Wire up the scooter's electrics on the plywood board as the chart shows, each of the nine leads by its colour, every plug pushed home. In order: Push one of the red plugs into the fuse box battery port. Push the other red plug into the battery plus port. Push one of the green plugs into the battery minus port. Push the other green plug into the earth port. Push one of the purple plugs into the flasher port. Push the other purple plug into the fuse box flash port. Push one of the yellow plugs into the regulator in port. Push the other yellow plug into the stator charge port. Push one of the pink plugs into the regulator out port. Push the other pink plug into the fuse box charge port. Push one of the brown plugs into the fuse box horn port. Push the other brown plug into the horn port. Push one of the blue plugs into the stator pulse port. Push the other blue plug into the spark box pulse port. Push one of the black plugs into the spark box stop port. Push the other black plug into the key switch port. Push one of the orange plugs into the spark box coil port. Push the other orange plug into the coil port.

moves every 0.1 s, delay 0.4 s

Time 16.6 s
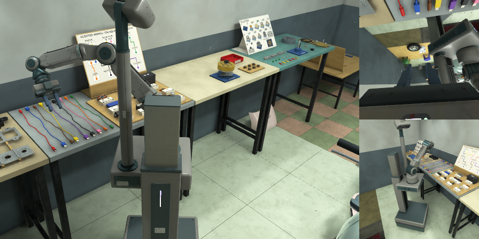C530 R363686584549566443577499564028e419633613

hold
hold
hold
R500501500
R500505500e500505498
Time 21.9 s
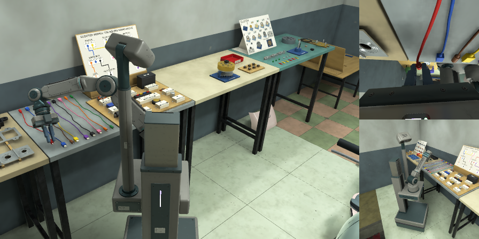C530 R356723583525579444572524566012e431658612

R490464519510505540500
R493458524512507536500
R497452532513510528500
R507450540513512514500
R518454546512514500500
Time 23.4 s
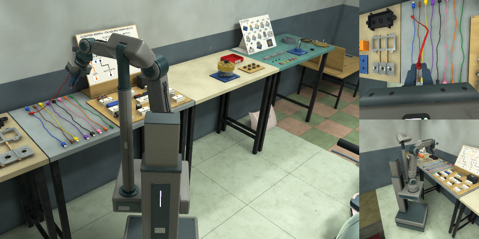C530 R378675635460591508568524570012e478631589

R557493549502501493500
R556493549502501496500
R555495548503500499500
R555497547504500502500
R556503547506500505500
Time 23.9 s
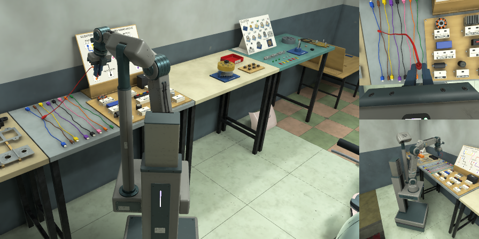C530 R405671660480596517574503567012e480631592

R555511547508500507500
R552521545510500508500
R549530543511500509500
R545541539512500509500
R541549535512501508500
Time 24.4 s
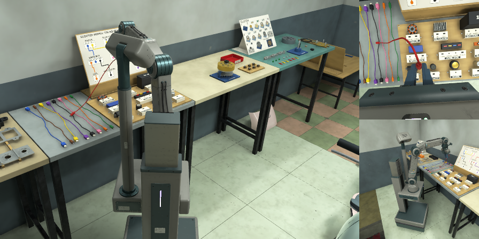C530 R432670686477594524574501567012e484631594

R535556531510501507500
R530559529509500507500
R522559526507500506500
R514556522505500504500
R504548516503500502500
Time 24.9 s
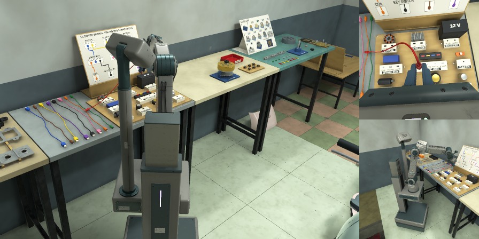C530 R454689706463584540574500567012e489632597

R498539511
R497526506
R497516503
R498507501
hold
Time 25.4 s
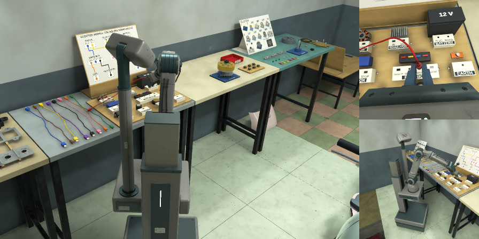C530 R462716718457577547574500568012e493636611

R499500500
hold
hold
R501501499
R501503498
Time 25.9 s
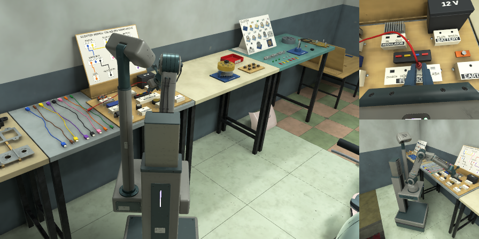C530 R461722719457577547574500568012e493637613

R501505498
R500506499500500499500
R500506500
R500505500
R500504500
R500505500
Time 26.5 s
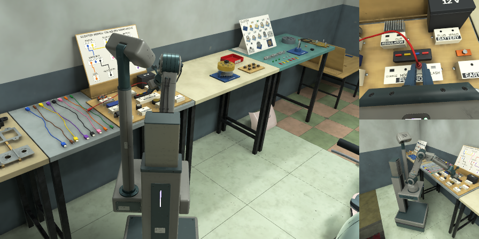C530 R461724719457577547574500568012e494637614

hold
hold
hold
R500505500
R500508500
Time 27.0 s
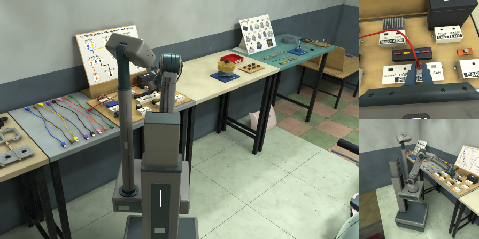C530 R461725719457577548574499567012e494637614

R500511500
R500511500
R500511501
hold
R500504500
R500502500
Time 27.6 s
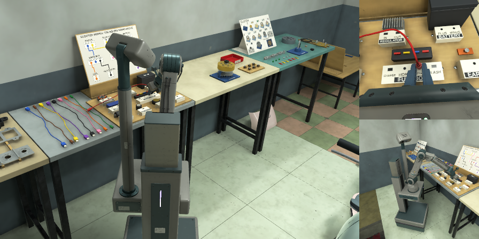C530 R461727719457576549574499567012e494637615

R500499500
R500498500
R500497500
hold
hold
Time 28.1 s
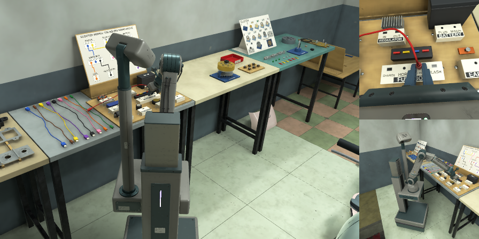C530 R461727719457577548574499568012e494637615

R500500500
hold
R500500500500500500500
hold
hold
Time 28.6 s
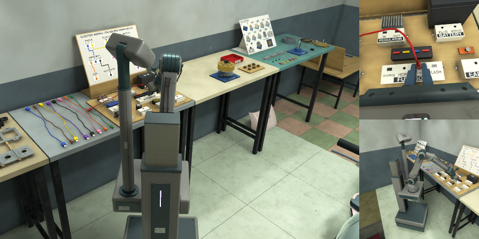C530 R461727719458577547574499568012e494637615

hold
hold
hold
R500500500500500500514
hold
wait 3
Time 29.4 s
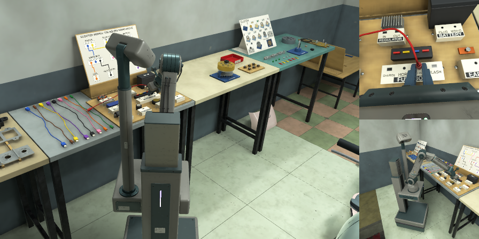C530 R461727719458577547574499568012e494637615

hold
R504492496500500501500
R508481491500501501500
R512463486498503501500
R512451484494505501500
R506448488491508501500
R495454491490510501500
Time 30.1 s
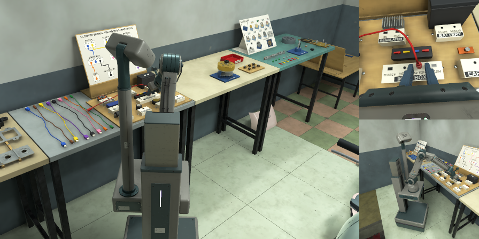C530 R463724717457577547574500567026e494636612

R473466489489513503500
R454478483488516506500
R438491478487519511500
R432501476487521516500
R430507475484521520500
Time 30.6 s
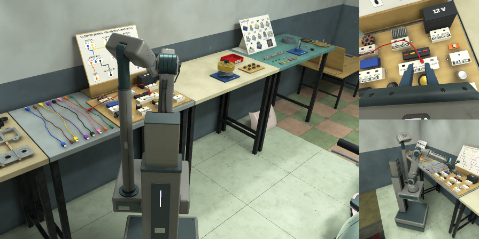C530 R462701711462583542583510555026e490633601

R430509475480519523500
R431510475476516526500
R432511475472513526500
R438510478467511520500
R443510480462508513500
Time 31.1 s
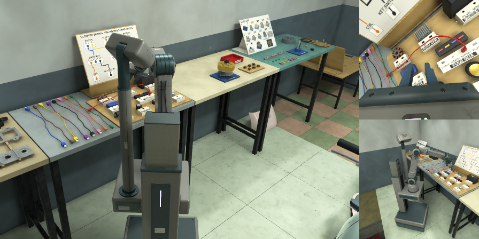C530 R429701698453582533588544517026e485632598

R449510482459507504500
R453512483458507498500
R456516485458508492500
R460522486460509489500
R469529489465509487500
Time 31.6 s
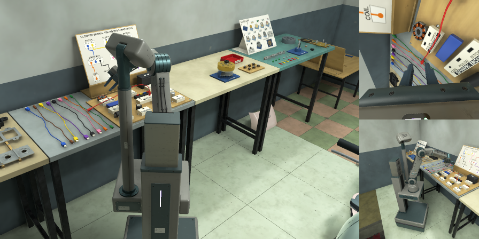C530 R399706685436577496573560466026e479638614

R479533492472508488500
R490528496481506492500
R497520498489504496500
R501509500
hold
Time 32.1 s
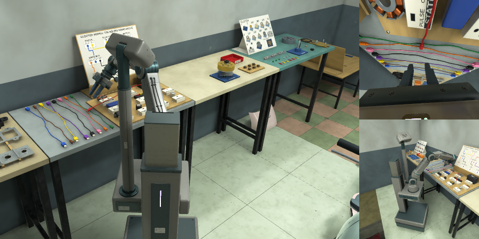C530 R381718679448573456572510432026e463654636

R500500500
hold
hold
R499505498503502497500
R497511496505505493500
R495517494508507490500
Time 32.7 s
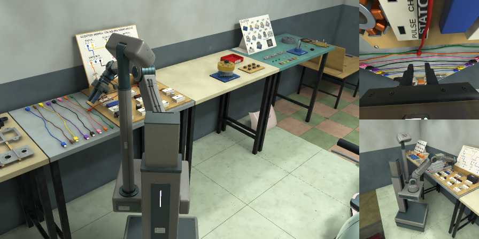C530 R381723678449571451570500429026e461657639

R495519494509507489500
R497517495507505492500
R497514497
R499510500501501499500
R499507500
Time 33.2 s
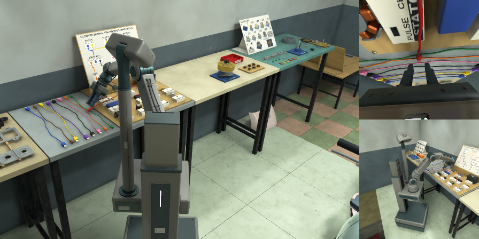C530 R379730676455580462564500423026e458654634

hold
hold
hold
R500499499500500500474
hold
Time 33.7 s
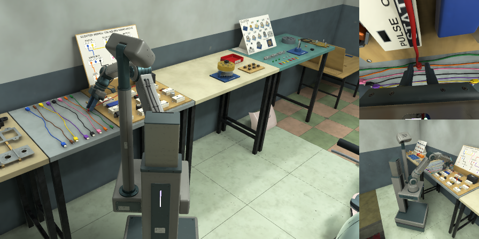C530 R378734675456583465562500422026e457654633

R500500500
hold
hold
hold
R502492501503499502500
R505481504507497504500
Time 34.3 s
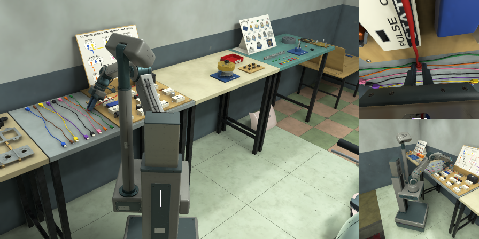C530 R378734675456583465562500422013e457654633

R509464507516495509500
R512452510525492513500
R515445511532491516500
R516445513536492516500
R519448516538493513500
R523449519540493509500
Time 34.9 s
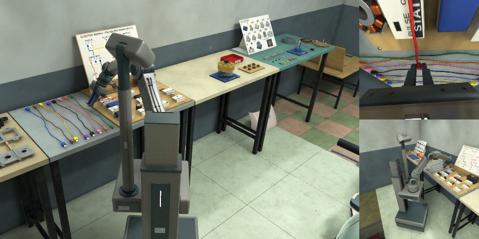C530 R381722678448583479566523428013e464646625

R530452525538493501500
R538456532535494493500
R546465539532494485500
R552476544529494480500
R554487547526493478500
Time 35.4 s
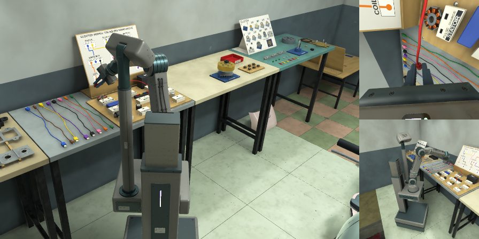C530 R392696687432570522564571471013e479634603

R555494548523492477500
R556499548520490477500
R556500548518488477500
R556501547516486479500
R555502547514485481500
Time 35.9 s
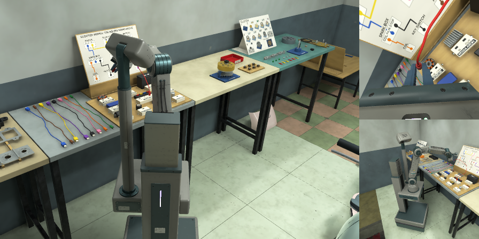C530 R416684710449570549584552514013e482633601

R554509547508485483500
R551519547503485485500
R543535543499485488500
R533548536499485491500
R518556525500487494500
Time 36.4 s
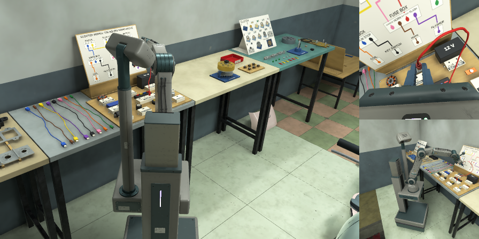C530 R443686735459571557588514545013e487638616

R506557516502489496500
R499549508502493498500
R498540505
R498526502501499500500
R499516501
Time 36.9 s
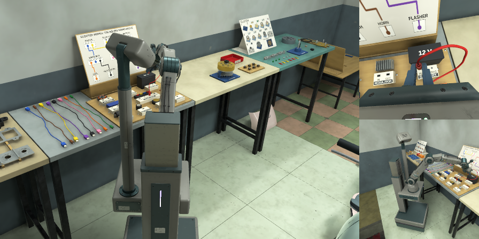C530 R457709752458577548576501565013e494650637

R500508500
hold
hold
hold
hold
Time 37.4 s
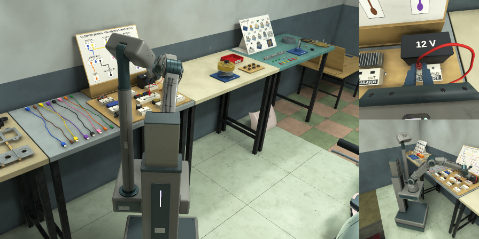C530 R456722753457577547574500568013e496654641

R500501500
R500502500
R500504500
R500505500
R500505500
R500505500
R500504499
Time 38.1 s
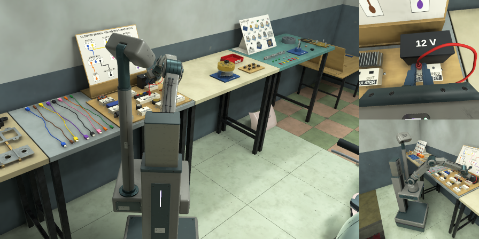C530 R456723753457577548574500567013e496654642

R500504500
hold
R500503500499500500500
hold
hold
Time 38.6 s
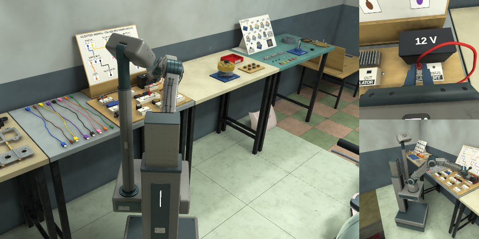C530 R456725753457576548574500567013e496654642

R500505500
R500508500
R500510500
R500511500
R500511500
hold
R500508500
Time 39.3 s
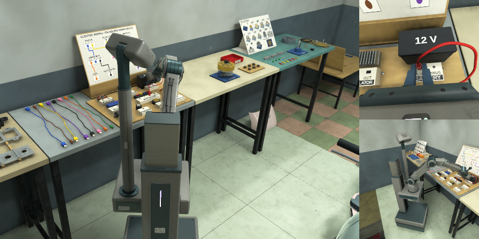C530 R456725753456576548574500567013e497655642

R500502500
R500499500
R500497500
hold
hold
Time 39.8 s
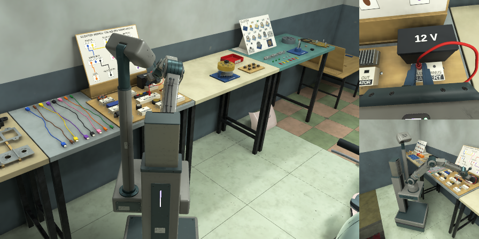C530 R456727753456576548574500567013e497655642

R500500500
hold
hold
hold
R500500500500500500513
hold
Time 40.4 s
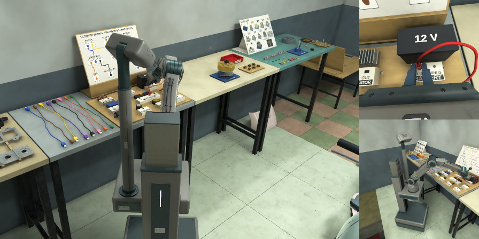C530 R456727753457577547574500567013e496655643

hold
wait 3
R504492495
R507481491
R511463487500500499500
R512449486500500498500
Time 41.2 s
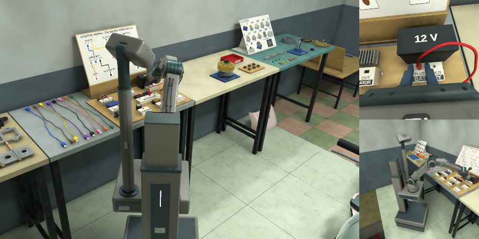C530 R456727753457577547574500567026e496655643

R510438488502501496500
R504436490504501494500
R495446484506501494500
R488459472508501495500
R482476455511502495500
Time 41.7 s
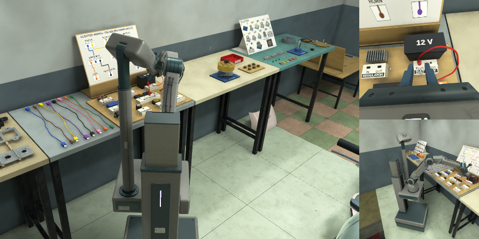C530 R461707748459577548574498567026e496647633

R476490442511503495500
R471502435504503494500
R471509434495503493500
R471515435483503491500
R471516435475503489500
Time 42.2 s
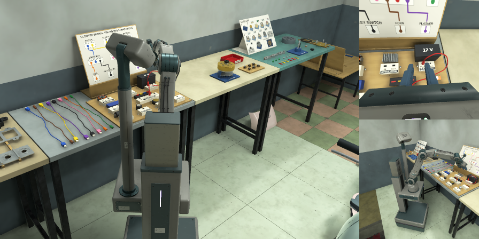C530 R455689730468572561575481563026e490635608

R472515436472503488500
R472515435473503488500
R472515434475503488500
R471515434477502489500
R471515434477501490500
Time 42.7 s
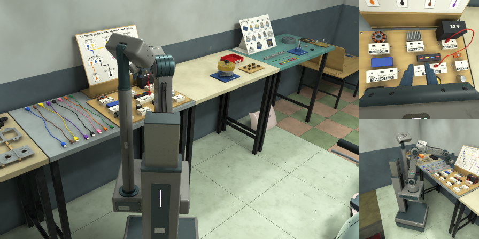C530 R441696697484590541575484564026e485631592

R471516434475500490500
R471519435471500486500
R472522437467499482500
R474528443466500478500
R477534451468500477500
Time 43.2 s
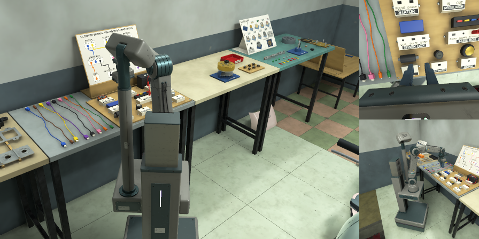C530 R429703662504600503575495566026e481631593

R484539466474500479500
R491539481481500483500
R497530493488500489500
R499520498493500494500
R500509500
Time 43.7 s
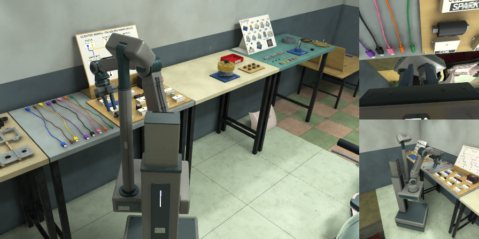C530 R418718636539581456574501567026e465641617

hold
R500500500
hold
hold
R501506498
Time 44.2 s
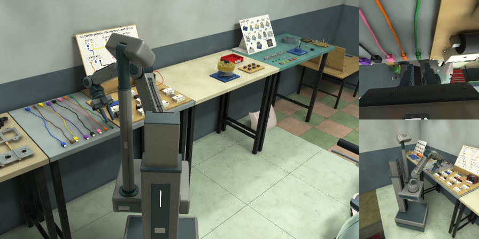C530 R417727634547571447574500567026e459648625

R503513497
R504517496500499499500
R504515496
R502511497
R502507498
R501504499
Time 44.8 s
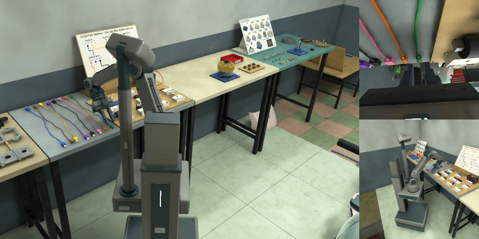C530 R418731633548571448574500567026e458649626

hold
hold
R500500500500500500474
hold
hold
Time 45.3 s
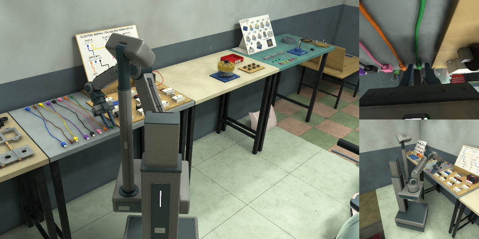C530 R419735632548570448574500568026e458649627

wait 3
R500491500502500502500
R501479501504500506500
R502459501510500512500
R503444502516500517500
R505432504520500520500
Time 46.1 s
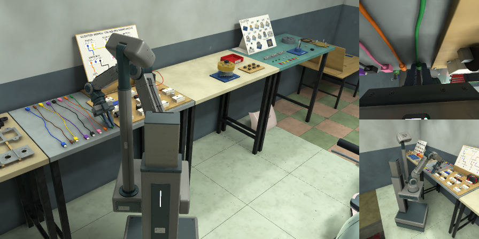C530 R419735632548570448574500568012e458649626

R507428507520500519500
R513430516518501515500
R519435525514501510500
R528446538511501505500
R534458548510501502500
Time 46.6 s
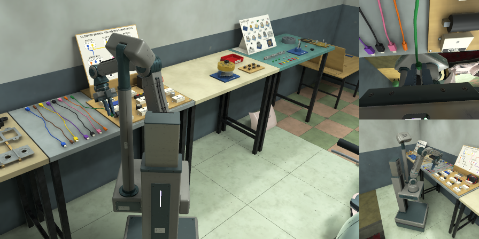C530 R420710634527591467573503568012e475633600

R540471555510500502500
R543481559511500504500
R544488561513500506500
R544490561515500508500
R544490561517499509500
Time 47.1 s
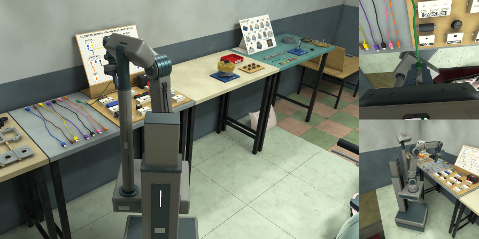C530 R432682651512599488574499567012e482631591

R544490561519499510500
R544491561522499511500
R544491561525498511500
R544491561528498511500
R543491562530497511500
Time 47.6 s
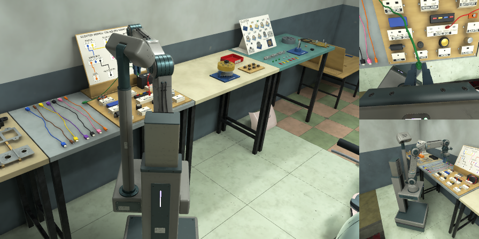C530 R453675682498599512574493567012e486631594

R543492562529497510500
R543495562526497508500
R538503560517498507500
R531514556507498507500
R515532545498497508500
